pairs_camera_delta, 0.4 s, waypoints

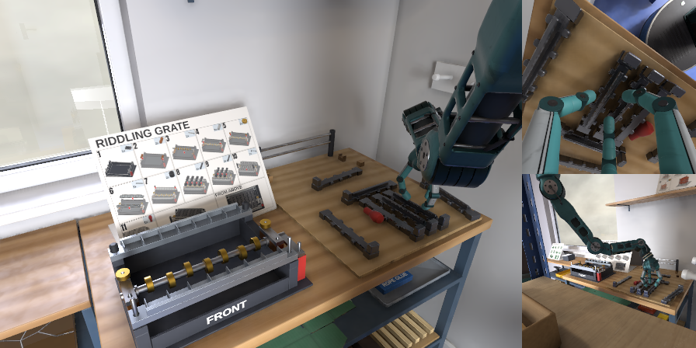R 423 63 940, 1 89 46, -86 24 -44, 47, tips 0 -32 152, 27 16 152, -27 16 152. Base. Camera 562, -1 -89 -46

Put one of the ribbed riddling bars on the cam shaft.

position x=+1 y=+27 z=+13 rotation rx=+0.2 ry=+0.1 rz=-0.2 thumb thumb_x=+0 thumb_y=+0 thumb_z=+0 index index_x=+0 index_y=+0 index_z=+0 middle middle_x=+0 middle_y=-1 middle_z=+0 | base forward=+0 left=+0 turn_left=+0.0
